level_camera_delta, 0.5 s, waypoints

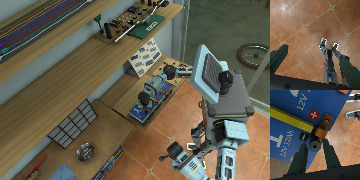R -93 1345 787, 0 100 0, 100 0 -5, 30. L 80 1244 341, 0 100 0, -5 0 100, 104. Base. Camera 1474, -11 79 60, 99 14 0

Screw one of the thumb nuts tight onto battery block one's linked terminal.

R500501500501373501500 L500500500 B500500500
